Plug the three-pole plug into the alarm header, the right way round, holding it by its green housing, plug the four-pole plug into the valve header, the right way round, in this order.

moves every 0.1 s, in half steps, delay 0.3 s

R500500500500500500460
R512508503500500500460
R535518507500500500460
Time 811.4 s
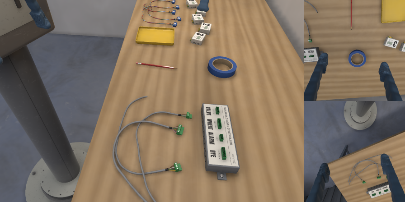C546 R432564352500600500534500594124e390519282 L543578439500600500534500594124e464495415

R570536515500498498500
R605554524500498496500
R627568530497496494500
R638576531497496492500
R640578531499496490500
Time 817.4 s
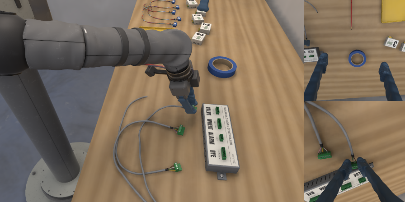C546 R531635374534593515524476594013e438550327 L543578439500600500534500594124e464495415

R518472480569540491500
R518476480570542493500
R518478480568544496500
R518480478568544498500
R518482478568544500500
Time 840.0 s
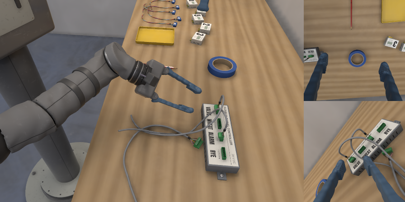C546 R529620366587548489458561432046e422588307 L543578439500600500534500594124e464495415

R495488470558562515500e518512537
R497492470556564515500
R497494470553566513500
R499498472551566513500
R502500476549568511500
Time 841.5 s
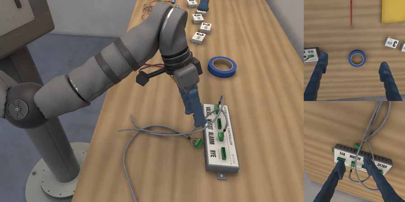C546 R528619349533593484479524595046e434589333 L543578439500600500534500594124e464495415

R516572500513526505500
R512568503
R506548501
R502526502
hold
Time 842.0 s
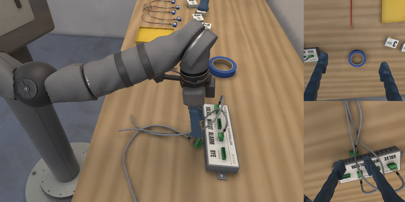C546 R530627348518598495522501598046e438581340 L543578439500600500534500594124e464495415

R502502500
hold
hold
R500514500
R500528498
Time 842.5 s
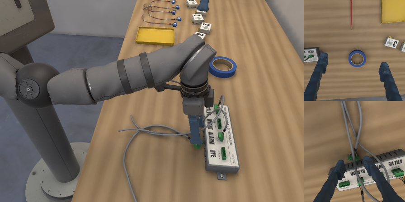C546 R532635349518598495524500597046e437583341 L543578439500600500534500594124e464495415

R498542496
R500544496
R498538498
R500526500
R500514500
hold
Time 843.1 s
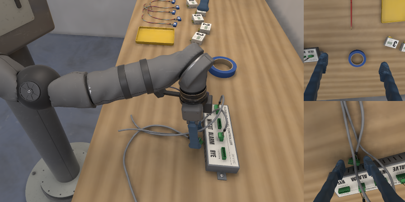C546 R531641348518598495524500597046e437585342 L543578439500600500534500594124e464495415

hold
hold
R500500500500500500460
R500500500500500500460
R500500500500500500460
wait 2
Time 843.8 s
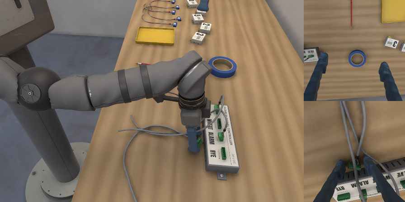C546 R531645348518598495523500597046e436587342 L543578439500600500534500594124e464495415

R500500500500500500469
hold
hold
R492494503
R480486504500502500500
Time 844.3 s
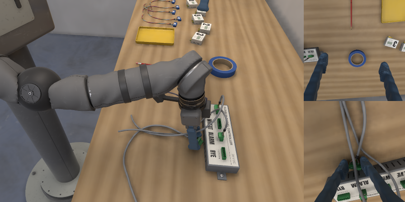C546 R531645348518598495523500597029e436587342 L543578439500600500534500594124e464495415

R461478514e477542472
R448474523500504500500
R446482541
R451492551502504502500
R465508556500504504500
R477520552500506504500
